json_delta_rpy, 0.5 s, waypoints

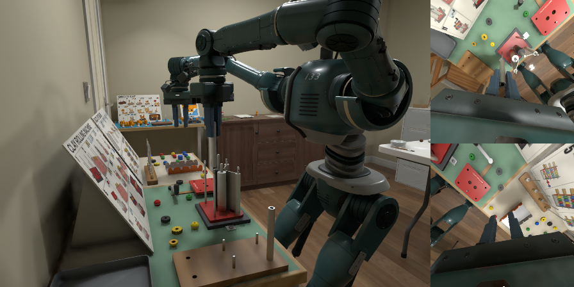R 455 -250 226, 0 0 -100, 87 -50 0, 26. L 439 106 254, 0 0 -100, -86 -50 0, 13. Base. Camera 633 746 372, -29 -93 -22, -95 30 -1

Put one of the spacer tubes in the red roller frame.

{"right": {"position": {"x": 0.0, "y": 0.1, "z": 0.0}}, "left": {"position": {"x": -0.4, "y": -0.3, "z": -83.7}, "grip": 0.00}, "base": {"forward": -0.1, "left": 0.0, "turn_left": 0.0}}
